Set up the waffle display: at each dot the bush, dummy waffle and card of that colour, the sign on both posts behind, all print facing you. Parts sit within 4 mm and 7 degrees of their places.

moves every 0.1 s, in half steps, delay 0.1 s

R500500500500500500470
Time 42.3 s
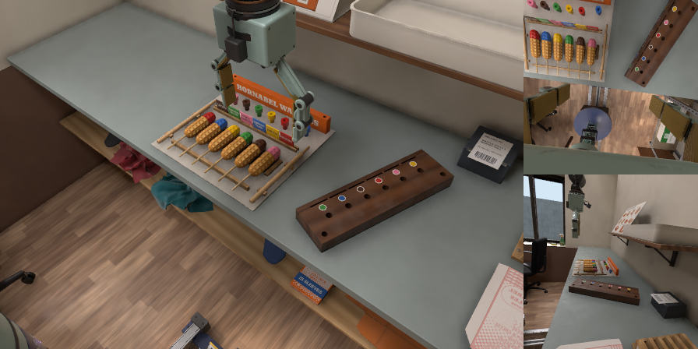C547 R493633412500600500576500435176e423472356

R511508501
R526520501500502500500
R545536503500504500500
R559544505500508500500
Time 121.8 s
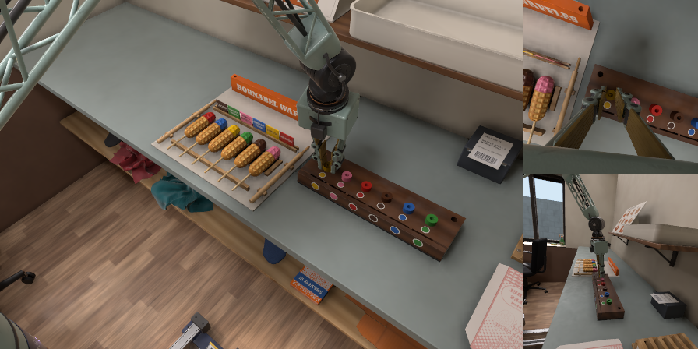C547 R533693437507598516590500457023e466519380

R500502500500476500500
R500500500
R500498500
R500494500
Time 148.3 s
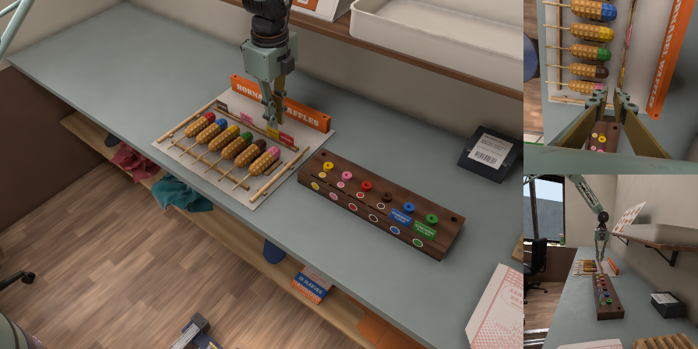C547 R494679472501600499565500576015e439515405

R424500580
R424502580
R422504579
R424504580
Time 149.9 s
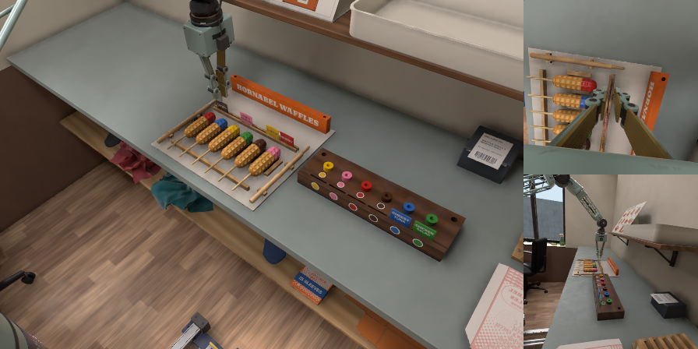C547 R455687515500600500564500576015e415529431

R500508500
R501522498
R501534498
R500536500
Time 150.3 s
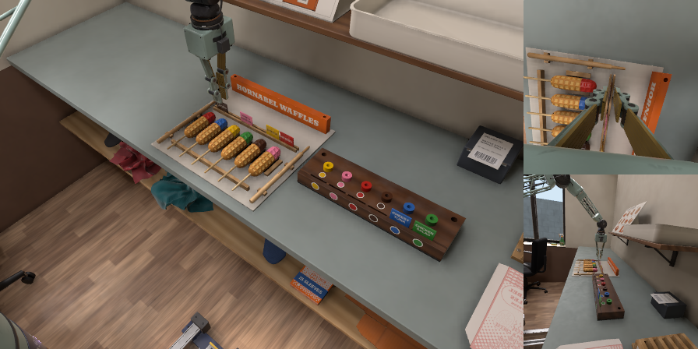C547 R455692514500600500564500576015e416532432

R500528500
R500520500
R500512500
R500506500
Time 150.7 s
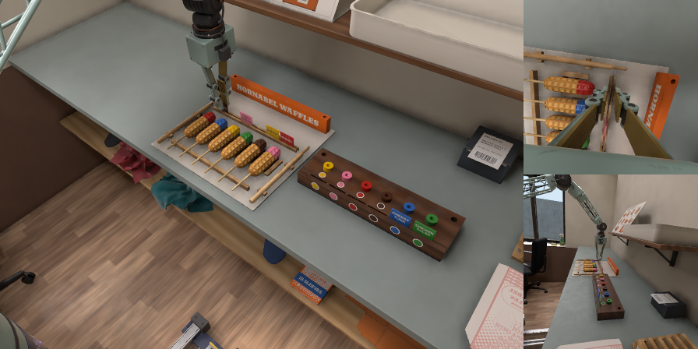C547 R455696514500600500564500576015e417535434

R500502500
R500500500500500500485
hold
hold
hold
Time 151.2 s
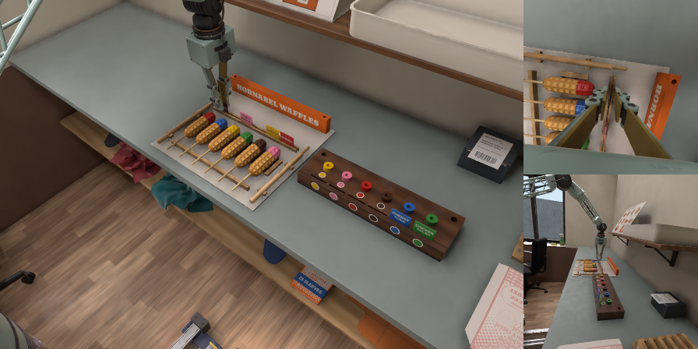C547 R455697514500600500564500576011e417535434

hold
hold
hold
hold
R500484500
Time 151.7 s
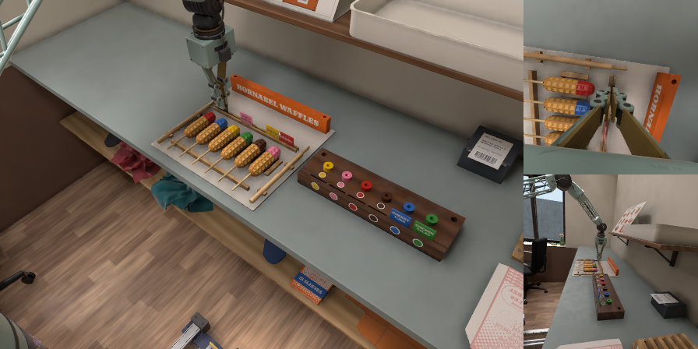C547 R455697514500600500564500576002e417535434

R501466498
R510448487
R525444474
R545448455
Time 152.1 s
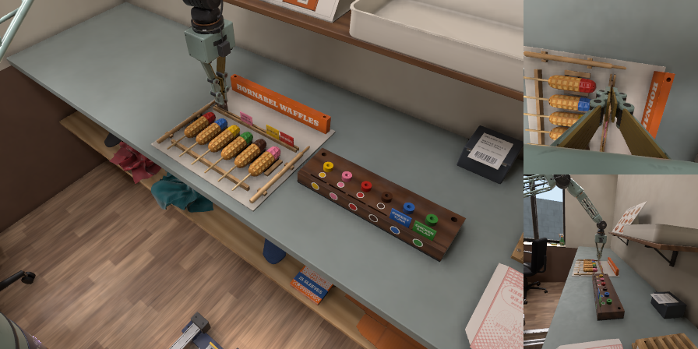C547 R455690514501600500564499576002e416530431

R559458437
R569470426
R572474425
R572480425
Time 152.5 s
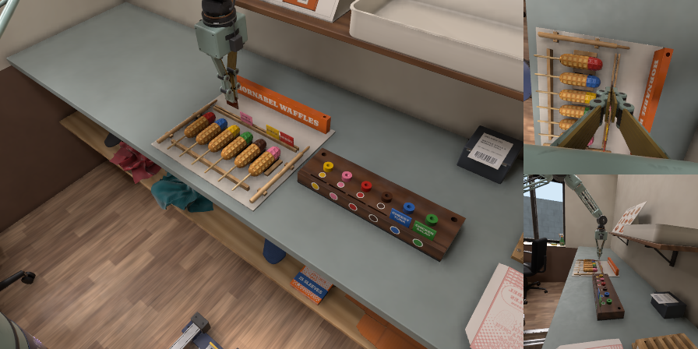C547 R469680499500600501565499576002e425519418

R572482423
R572484423
R572488423
R572488423
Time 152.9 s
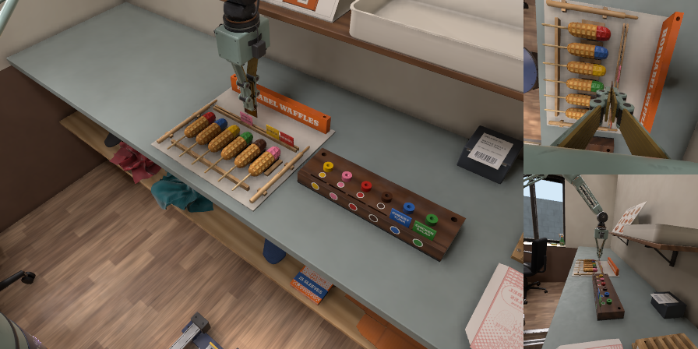C547 R484677482500600501564499576002e434514408

R572490423
R574492424
R574492424
R572490423
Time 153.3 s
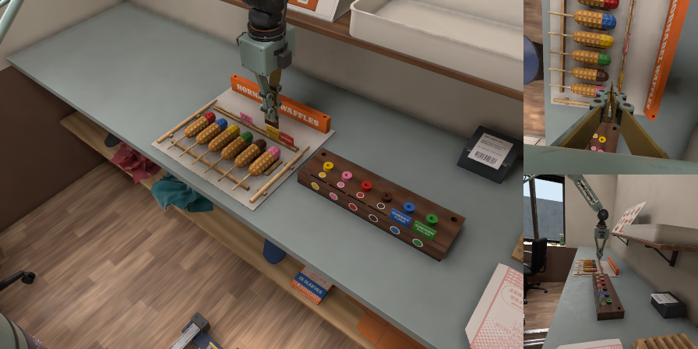C547 R500675465499600501564500577002e443511398

R572492423
R572494423
R574494424
R573494421
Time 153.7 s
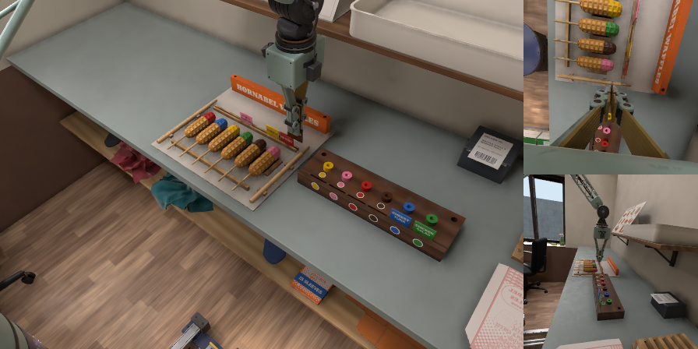C547 R515673448499600501564500576002e452510387

R573496421
R572498423
R572500423
R572502423
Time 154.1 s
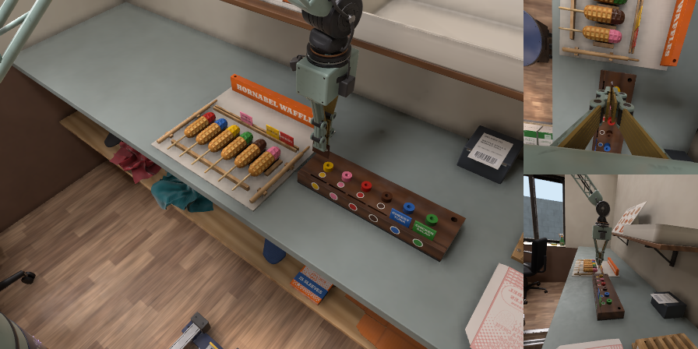C547 R531672431499600501564500576002e461510377

R574504424
R574506424
R572510423
R571518427
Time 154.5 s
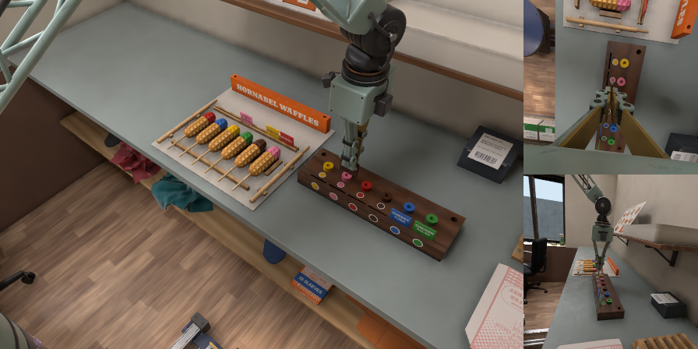C547 R547673414499600501564500577002e470514367

R565526431
R547540451
R527546470
R511544490
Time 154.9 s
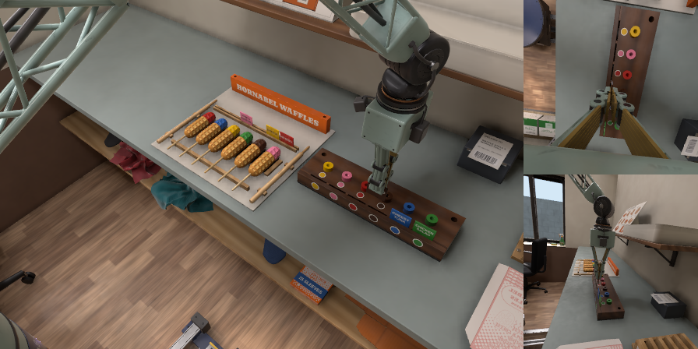C547 R558678402498600501565500576002e477519362

R503532499
R499518502
hold
R497498501
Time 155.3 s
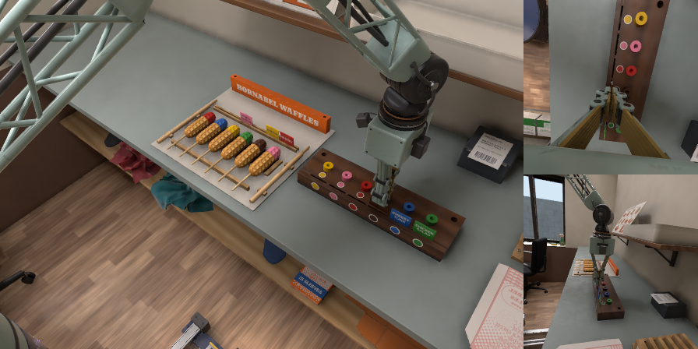C547 R559686401500600500564500576002e480523362

hold
hold
R500500500
R501504498503500503500
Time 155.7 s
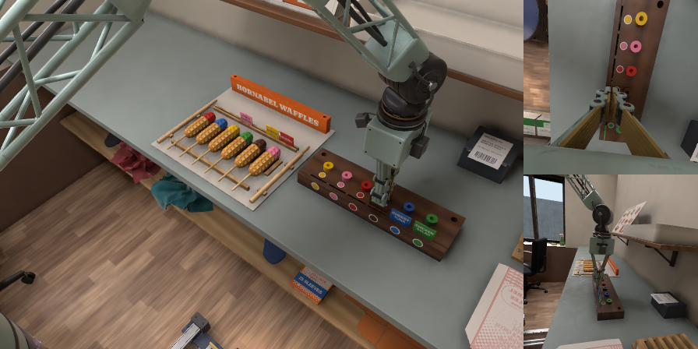C547 R559685401500600500564500576002e479523362

R502510496507500510500
R503512497508500510500
R503508497
R501504498504500502500
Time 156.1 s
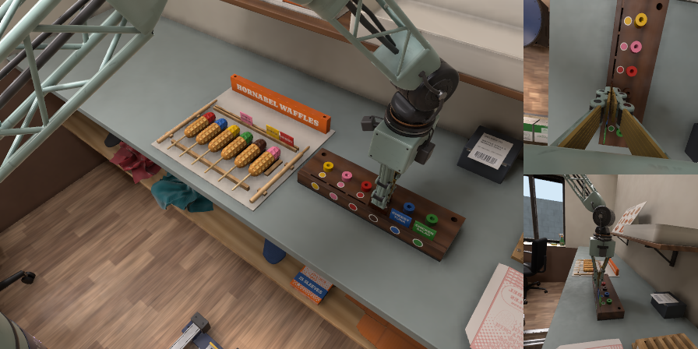C547 R560687400494600504565501576002e483526360

R499502502
R501502503
R501502503
R502502501
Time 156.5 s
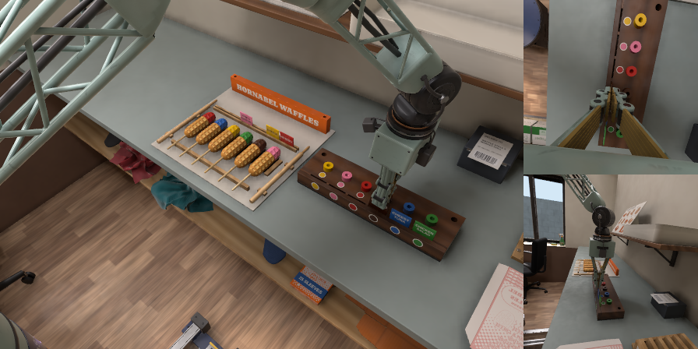C547 R560688400494600505564500577002e483526360

R503502499
R501502498499500497500
R500504500496500494500
R497506503494500493500
